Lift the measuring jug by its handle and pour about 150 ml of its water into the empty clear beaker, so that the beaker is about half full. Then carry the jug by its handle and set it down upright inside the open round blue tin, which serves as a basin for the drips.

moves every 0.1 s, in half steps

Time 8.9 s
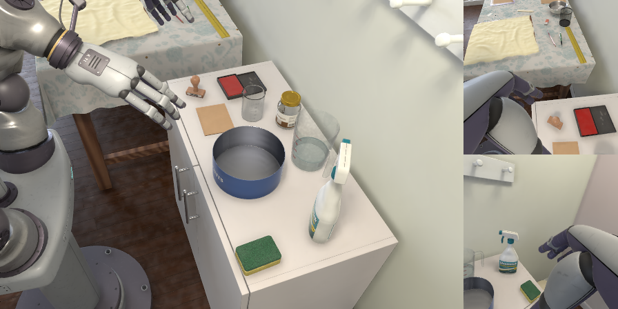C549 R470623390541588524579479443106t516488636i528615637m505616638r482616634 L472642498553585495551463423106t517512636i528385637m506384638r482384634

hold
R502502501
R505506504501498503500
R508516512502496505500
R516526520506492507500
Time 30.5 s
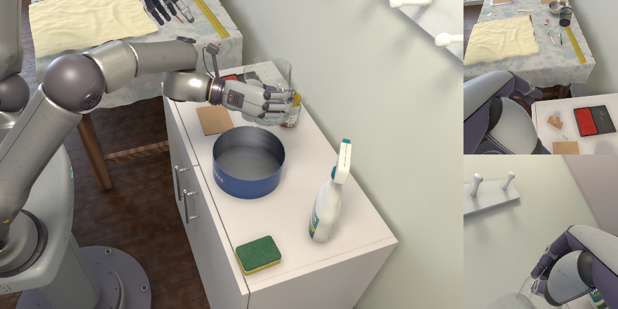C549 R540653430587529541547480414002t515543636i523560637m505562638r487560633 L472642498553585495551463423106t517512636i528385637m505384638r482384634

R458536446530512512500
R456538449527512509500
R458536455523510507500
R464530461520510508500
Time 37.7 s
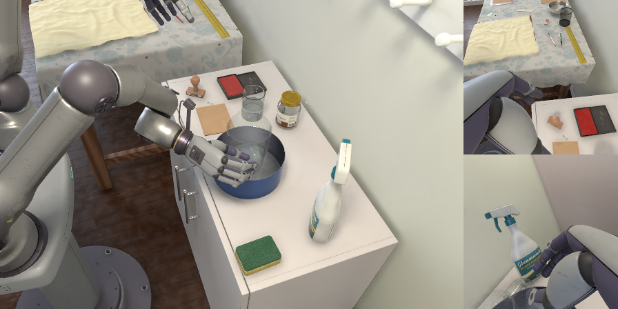C549 R520691411586546521533480408026t516530637i524572637m505573638r486574634 L472642498553585495551463423106t517512636i528385637m506384638r482384634

R450480479
R443470476
R439462475
R441460475
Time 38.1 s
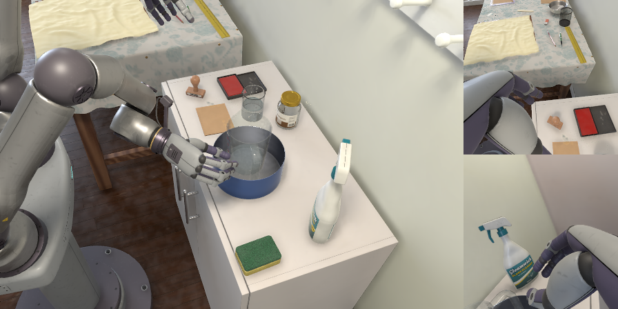C549 R506683406587546521533480408026t516530637i524572637m506573638r486574634 L472642498553585495551463423106t517512636i528385637m506384638r482384634

R446466478
R458472482
R472482488
R485490494
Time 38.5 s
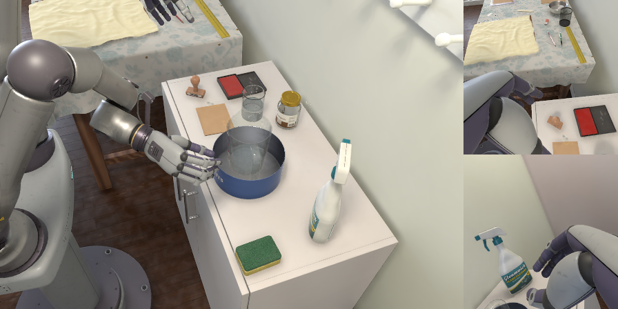C549 R497678403586546521533480408026t516530637i524572637m506573638r486574634 L472642498553585495551463423106t517512636i528385637m506384638r482384634

R494496498
hold
R500500500
hold
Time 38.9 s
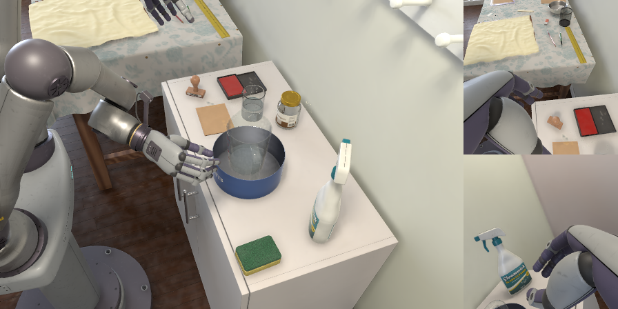C549 R497678402586546521533480408026t516530637i524572637m506573638r486574634 L472642498553585495551463423106t517512636i528385637m506384638r482384634

hold
hold
hold
hold
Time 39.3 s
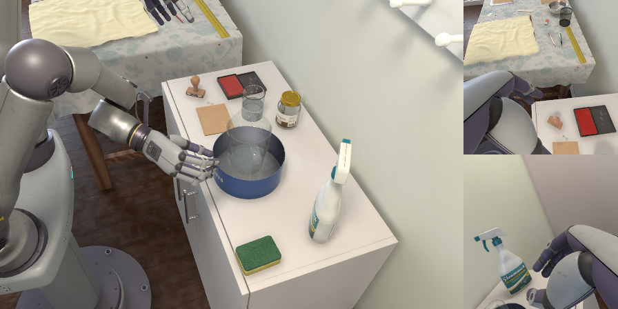C549 R497678403586546521533480408026t516530637i524572637m506573638r486574634 L472642498553585495551463423106t517512636i528385637m505384638r482384634

hold
hold
hold
hold
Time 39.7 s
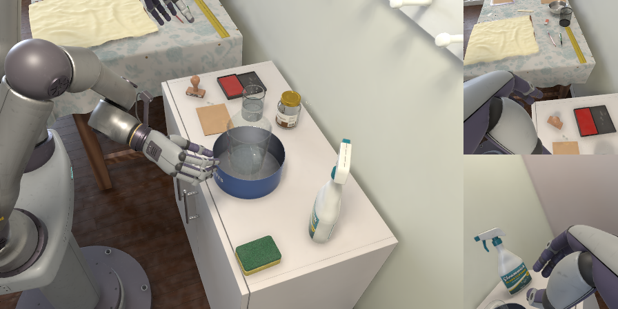C549 R497678403586546521533480408026t516530637i524572637m506573638r486574634 L472642498553585495551463423106t517512636i528385637m506384638r482384634

hold
hold
hold
hold
